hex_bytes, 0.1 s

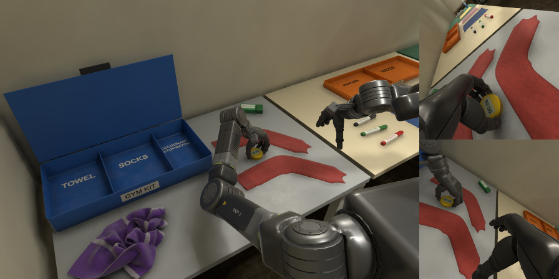R 370 586 724, 0 100 0, -23 0 97, 96, tips 15 -12 123, 21 106 124, 4 106 125, -13 107 122, -28 104 102. L 162 757 827, 0 100 0, -88 0 -47, 50, tips 16 -13 125, 21 -77 126, 3 -79 126, -13 -73 121, -27 -73 109. Base. Camera 777, -2 64 77, 100 3 0

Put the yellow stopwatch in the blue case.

8008008008008008000008008008008008008008008008008008008008008008007FE801701800800800A5A800800800800800800800800800800800800800800800800800800
